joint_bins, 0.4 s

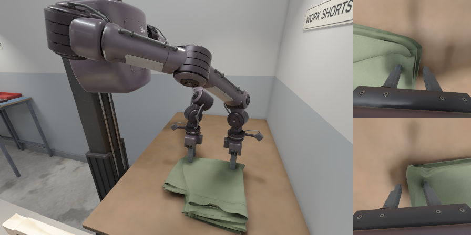R joints 74 -14 -126 43 -62 9 -21, 502 23 51, -1 -10 -99, -9 -99 10, 46. L joints 49 29 -92 100 -65 -35 145, 318 40 49, -1 -12 -99, 10 99 -12, 46. Torso joints 903. Base. Camera 414 -594 538, -23 89 -40, 97 23 -4

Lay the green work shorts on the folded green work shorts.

129 130 130 132 129 127 129 107 133 125 124 128 122 128 136 107 128 128 128 128
